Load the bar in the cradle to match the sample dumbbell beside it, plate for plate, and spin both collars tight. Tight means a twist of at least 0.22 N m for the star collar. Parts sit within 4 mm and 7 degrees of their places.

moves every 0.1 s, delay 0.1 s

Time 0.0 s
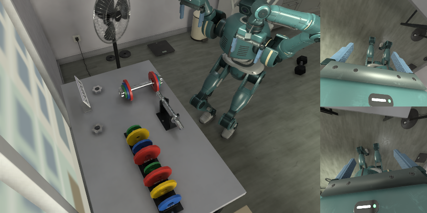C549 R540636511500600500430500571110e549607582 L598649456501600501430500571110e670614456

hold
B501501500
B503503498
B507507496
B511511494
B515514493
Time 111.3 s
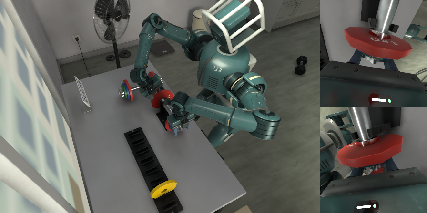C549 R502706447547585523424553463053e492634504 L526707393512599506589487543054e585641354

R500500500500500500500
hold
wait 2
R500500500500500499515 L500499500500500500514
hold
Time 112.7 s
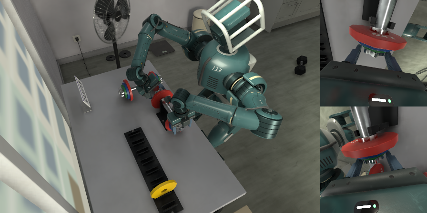C549 R499700447549584524425555464068e492634504 L526701392511599506589487543068e587640355

R496473505494500512500 L511454493497500504500
R499474507493500515500 L513452492497500505500
R501473509492500516500 L514452493497500506500e522488505
R503472509492500516500 L512460494497500505500
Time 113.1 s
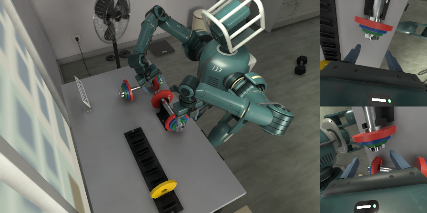C549 R497689449537591518418541460090e497625511 L530682389505600503590494543076e595636355

R504471510492500516500 L509471496498500503500
R503471510492500515500 L504485498
R503472510493500515500 L501494499
R503476508494500513500 L500499500
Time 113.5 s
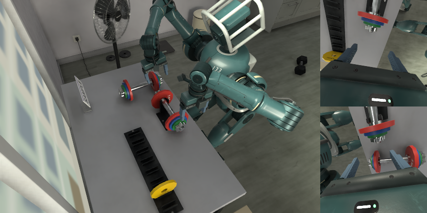C549 R498677453515599507411516457090e506614523 L534669387500600501590500543090e600633357

R503483506495500509500
R501491503497500505500
hold
R500499500
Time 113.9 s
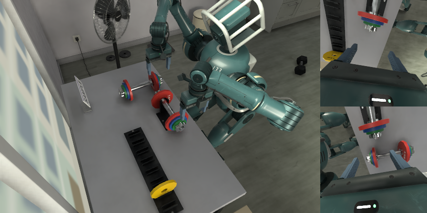C549 R499669455500600499410500456090e512610530 L534669387500600500590500543090e600633357

R500500500
hold
B497500500
B490500500
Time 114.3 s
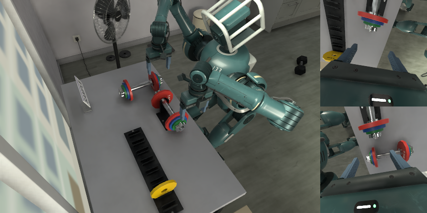C549 R499669455500600500410500456090e512610530 L534669387500600500590500543090e600633357

B480500500
B471500500
B462500500
B455500499
